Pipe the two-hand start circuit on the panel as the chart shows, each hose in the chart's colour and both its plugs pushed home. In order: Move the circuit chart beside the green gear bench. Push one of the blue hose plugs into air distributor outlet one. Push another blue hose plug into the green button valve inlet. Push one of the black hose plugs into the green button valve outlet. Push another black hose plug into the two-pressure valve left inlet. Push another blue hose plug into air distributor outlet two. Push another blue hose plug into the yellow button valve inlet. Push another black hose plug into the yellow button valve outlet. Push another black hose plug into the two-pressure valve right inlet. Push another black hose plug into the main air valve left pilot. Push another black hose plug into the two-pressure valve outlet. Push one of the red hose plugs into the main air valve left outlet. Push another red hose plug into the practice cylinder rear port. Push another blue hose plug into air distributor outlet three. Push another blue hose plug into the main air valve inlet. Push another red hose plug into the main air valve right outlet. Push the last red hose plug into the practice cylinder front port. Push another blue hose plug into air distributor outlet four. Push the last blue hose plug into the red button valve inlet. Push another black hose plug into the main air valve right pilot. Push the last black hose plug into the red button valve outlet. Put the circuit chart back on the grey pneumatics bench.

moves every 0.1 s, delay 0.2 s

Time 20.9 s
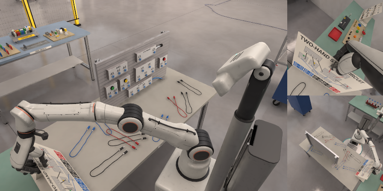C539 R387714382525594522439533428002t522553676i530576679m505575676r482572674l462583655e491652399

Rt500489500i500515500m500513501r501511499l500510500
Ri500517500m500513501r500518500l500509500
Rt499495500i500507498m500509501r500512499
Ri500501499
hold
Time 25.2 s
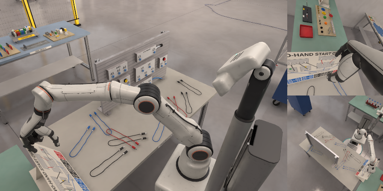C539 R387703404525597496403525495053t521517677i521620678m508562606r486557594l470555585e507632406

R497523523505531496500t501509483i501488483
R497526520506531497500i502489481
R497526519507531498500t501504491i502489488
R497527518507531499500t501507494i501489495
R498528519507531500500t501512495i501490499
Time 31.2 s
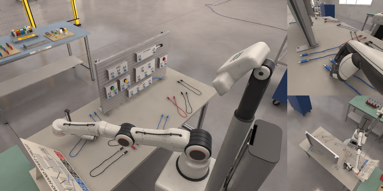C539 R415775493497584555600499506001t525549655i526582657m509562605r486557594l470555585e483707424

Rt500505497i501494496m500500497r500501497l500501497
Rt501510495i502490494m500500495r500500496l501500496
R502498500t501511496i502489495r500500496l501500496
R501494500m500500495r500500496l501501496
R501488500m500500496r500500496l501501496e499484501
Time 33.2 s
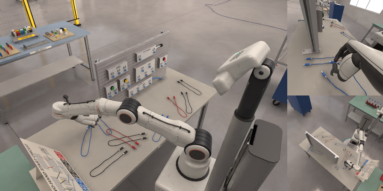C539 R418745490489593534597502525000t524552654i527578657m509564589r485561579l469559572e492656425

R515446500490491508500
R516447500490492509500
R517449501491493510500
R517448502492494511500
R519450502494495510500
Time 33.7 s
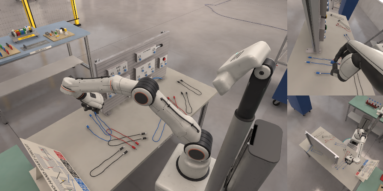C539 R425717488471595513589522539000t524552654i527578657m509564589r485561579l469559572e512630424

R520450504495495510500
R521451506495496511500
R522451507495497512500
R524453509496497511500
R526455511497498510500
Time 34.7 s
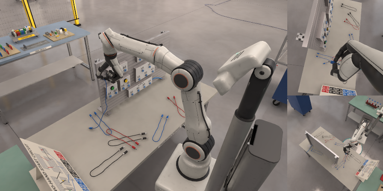C539 R447666497435576493566561543000t524552654i527578657m509564589r485561579l469559572e549610417

R536472526498502508500
R538478529498503507500
R539482532499503507500
R540490533498503506500
R540497534497503506500
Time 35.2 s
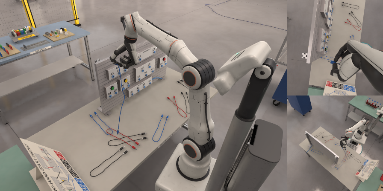C539 R466650512424565493558572538000t524552654i527578657m509564589r485561579l469559572e557609417

R539506534496503506500
R537513533496502505500
R535523531495502504500
R532531528494501504500
R528539524493500505500
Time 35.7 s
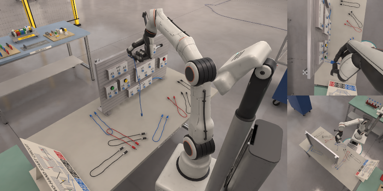C539 R484651528418556492551580531000t524552654i527578657m509564589r485561579l469559572e559610423

R523544519492500505500
R518547515493499505500
R515550512494499506500
R512552510494499506500
R510551507495499505500
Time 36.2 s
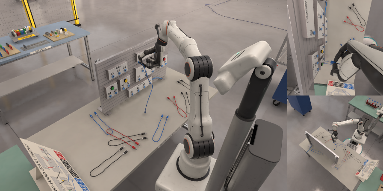C539 R499675541413546483542589519000t524552654i527578657m509564589r485561579l469559572e561616440

R508552506496499505500
R506553504497499505500
R504553503498499505500
R502551502499500504500
R502553502500500503500
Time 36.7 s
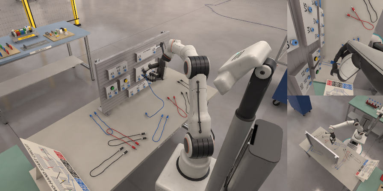C539 R503703545409534476532594512000t524552654i527578657m509564589r485561579l469559572e563623453

R501552502501501502500
R499552502502501502500
R496551502
R494551502503501500500
R492551503505501500500
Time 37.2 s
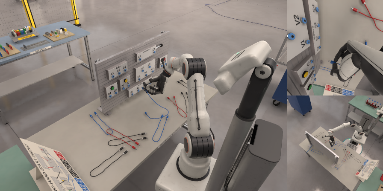C539 R503729547407528475525596513000t524552654i527578657m509564589r485561579l469559572e563631462

R487543508506501500500
R481532513507500499500
R479516516
R480505516
R482499515
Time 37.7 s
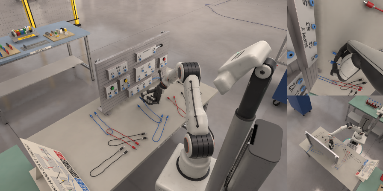C539 R496755552407528476523595521000t524552654i527578657m509564589r485561579l469559572e559644473

R484498512501501499500
R489497507
R496498502
hold
hold
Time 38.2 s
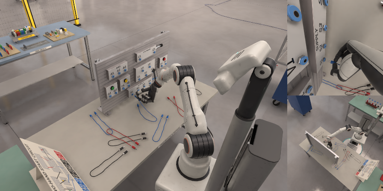C539 R489756558407529476525594522000t524552654i527578657m509564589r485561579l469559572e555649476

hold
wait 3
R499498498
hold
hold
hold
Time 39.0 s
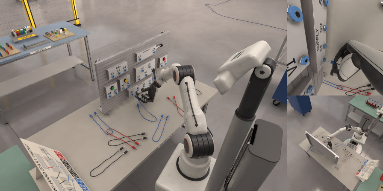C539 R489755559407530477525594522000t524552654i527578657m509564589r485561579l469559572e555648475

R499500500
R497500502501499500500
R495500503
R495500502500499501500
hold
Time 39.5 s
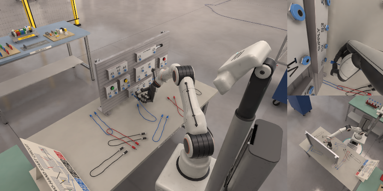C539 R487756560407530476525594523000t524552654i527578657m509564589r485561579l469559572e555650476

hold
R501498499
hold
R500499499
hold
hold
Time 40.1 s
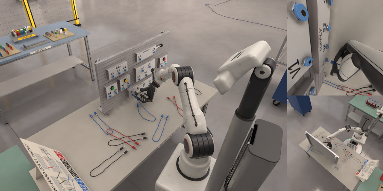C539 R487756560407529476524595522000t524552654i527578657m509564589r485561579l469559572e555651477

hold
R500499500
R499499501
R499499501
R498499501
R498499501
R498499501
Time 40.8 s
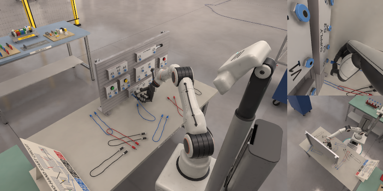C539 R486756561407529476524595522000t524552654i527578657m509564589r485561579l469559572e554652477

hold
hold
hold
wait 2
R499498500t502515493i502485492m500499501l500500501
Rt503518491i503483490
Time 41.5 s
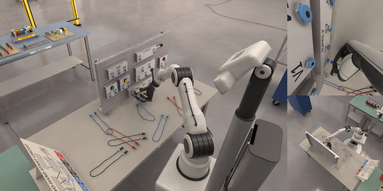C539 R486756561407529476524595522000t524552654i527578657m509564589r485561579l469559572e554652478

R499499500t503519490i504481489
R498499501m500500499l501500500
hold
R498498501
hold
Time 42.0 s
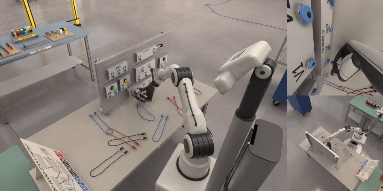C539 R485756562407529476524595522000t523553654i526578657m509564589r485561579l468559573e554653478

R498498502
R496498503
R494498504
R492498506
R491498506
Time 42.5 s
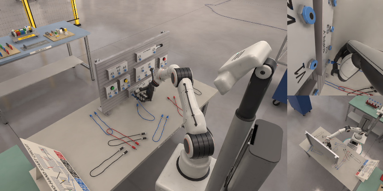C539 R485756563407529476524594522000t522553654i526578657m509564589r485561579l469559572e553654478

R492498505
hold
hold
hold
hold
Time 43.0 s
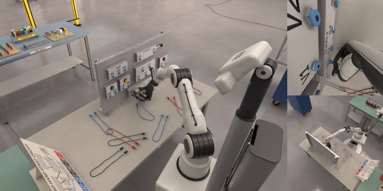C539 R484756564407529476524594522000t519553653i526579657m509564589r485561579l469559572e553655479

R494498503
R492498504
hold
hold
hold
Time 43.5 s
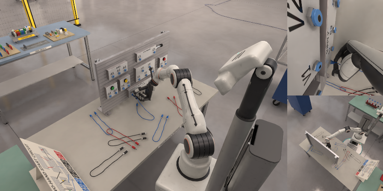C539 R483756565407529476524595522000t519553653i526579657m509564589r485561579l469559572e553656479

R497499499
R500499497
R501499496
hold
hold
Rt504514494i503486492
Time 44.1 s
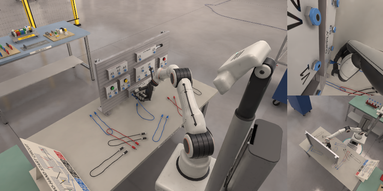C539 R484756564407529476524594523000t521553654i526578657m509564589r485561579l469559572e553655479

Rt501505498i501495498
Rt500499500i499500500l500500501
Rt499498500i498501500l500500501
Rt500498500i499502500l501500500
Rt500498500i500503500l501500500
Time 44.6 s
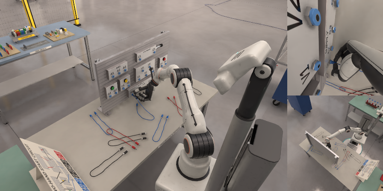C539 R484756564407529476524594523000t521551654i526579657m509564589r485561579l468559573e553655479

Rt500494501i499507500m500499503r500499502l501499501
Rt502490500i499511499m500499508r500500505l500499502
Rt503492500i499508499m500498512r500499506l501496505
Rt503498500i500503499m500498510r501495507l501497508
Ri500499500m500500508r501496506
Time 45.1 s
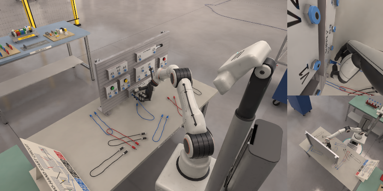C539 R483756564407529476524595522011t522544654i525589657m509562594r485561583l468558574e553655478

R501498499t501503500r500498506l501500505
Rm500501503r500501505
Rt500501500r500500503l501500503
Rr500500502
hold
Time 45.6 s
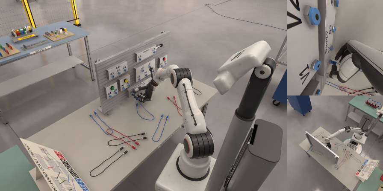C539 R484756564407529476524595522010t525544654i525590657m509562605r486557593l470555584e553655478

R502498500
R508496503
R516493504
R524493500
R528492495502500500500
R529485493509504499500
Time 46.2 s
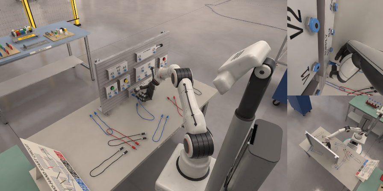C539 R488755565407529476524594523010t524544654i525589657m509562605r486557594l470555585e556654479

R527478493517507498500
R521478491521509494500
R514485488520510490500
R506492486518510487500
R501499484517510485500
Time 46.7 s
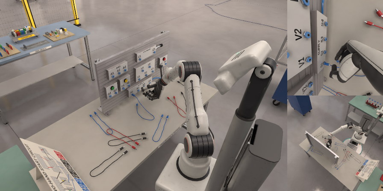C539 R501747564407536491529587540010t524544654i525589657m509562605r486557594l470555585e561637467

R499505484516509483500
R499509484515507482500
R499509485515506482500
R499510485517505482500
R499509482517504482500
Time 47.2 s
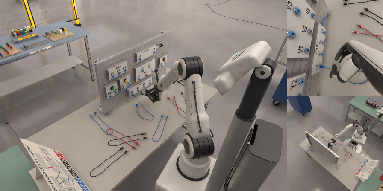C539 R504748558421558520557559557010t524544654i525589657m509562605r486557594l470555585e555622450

R498506480516504484500
R497503479513507485500
R496501480509509487500
R495503482504511488500
R493505486501511489500
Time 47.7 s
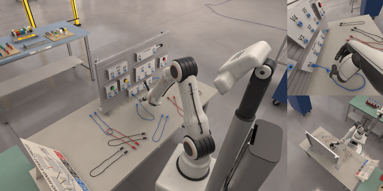C539 R505752549447571547577517562010t524544654i525589657m509562605r486557594l470555585e544620442

R488509490498511490500
R484511495497511492500
R481515501496510493500
R479517505495508494500
R479517507495507496500
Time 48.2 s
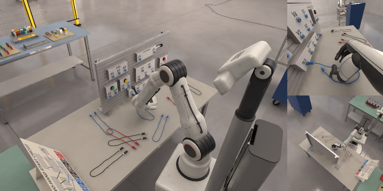C539 R502757544471579555590502544010t524544654i525589657m509562605r486557594l470555585e531627444

R482515507496506497500
R489509504
R496503501499500500500
hold
hold
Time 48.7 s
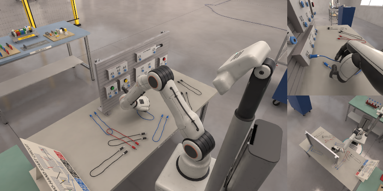C539 R494765546482584551594499535010t524544654i525589657m509562605r486557594l470555585e523635448

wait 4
R501499500
hold
hold
hold
R496505510500501500500
R492511520500502500500
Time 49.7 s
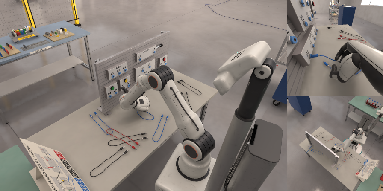C539 R494764547481584551593499536010t524544654i525589657m509562605r486557594l470555585e523635448

R491514524500502500500
R492513521
R495512513
R498511504m500500501
R500508499
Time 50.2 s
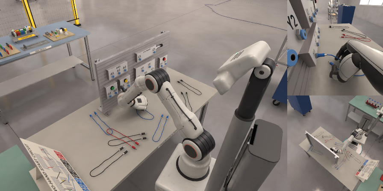C539 R490770556483584551594499533010t524544654i525589657m509562605r486557594l470555585e519644455

R501506499
R501504499
R501503499500501500500m499501501
hold
hold
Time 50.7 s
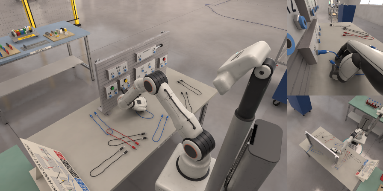C539 R490775557483584552594499533010t524544654i525589657m509562605r486557594l470555585e518648457

hold
Rt500504500i500495500
hold
Ri500495500
Rt500503500i501495500
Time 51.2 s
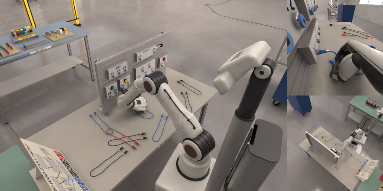C539 R490775557483584552595499532007t525546654i525587657m508562606r486557594l470555585e517648457

Ri501495500
Rt499503500i500495500
Rt499503500i500495500
Rt499503500i500495500
Rt500503501i501494500
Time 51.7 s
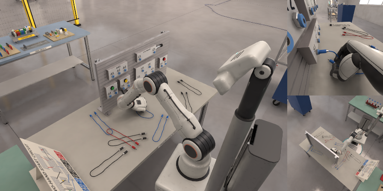C539 R490775557483584552595499532000t525551654i526581657m508562606r486557594l470555585e517648457

Rt500501499i500497498m500500499
Rt501504498i501495497m500500496r500501497l500501497
Rt501506497i501494496m501499495r500500496l501500496
R500498500i501494497m500500495r500500496l501500496
R500494500t500507497i501493497m500500495r500500496l501501496
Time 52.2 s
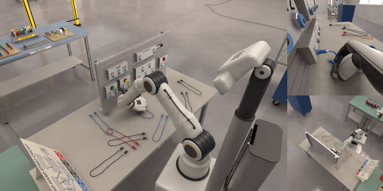C539 R490775557483584552595499532000t525551654i526578657m509562602r486557591l470556582e518648457

R500488500m500500496r500500496l500501497
R501481499i501494497m500500496r500501496l500501497
R501481499t501506498i501495498m500500496r500501496l500501497
Rm500500496r500501496l501501497
R500497500m500500496r499501496l500501497
